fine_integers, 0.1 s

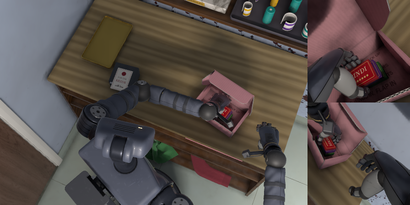R 554 -226 177, 12 12 -99, 71 69 17, 52, tips 15 13 124, 21 80 125, 4 81 125, -12 81 121, -28 83 109. L 578 -3 51, 7 1 -100, -98 -17 -7, 66, tips 15 -5 124, 21 -86 126, 4 -86 126, -13 -87 121, -27 -86 109. Base. Camera -53 -334 1749, 23 31 -92, 74 -67 -4
55387,-22565,17659,11927,28233,2427,5212,1483,1335,12443,2130,8034,12527,400,8062,12526,-1250,8070,12132,-2759,8315,10944,57822,-342,5091,-23587,19901,-694,6602,1452,-504,12421,2100,-8597,12562,360,-8616,12564,-1304,-8677,12137,-2709,-8644,10932,0,0,0

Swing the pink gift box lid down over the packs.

55398,-22541,17666,11925,28232,2426,5263,1492,1304,12445,2135,8097,12525,398,8054,12522,-1251,8053,12129,-2761,8310,10860,57837,-354,5074,-23588,19897,-701,6677,1457,-533,12419,2096,-8738,12555,364,-8767,12561,-1301,-8830,12130,-2696,-8999,10920,1,1,1
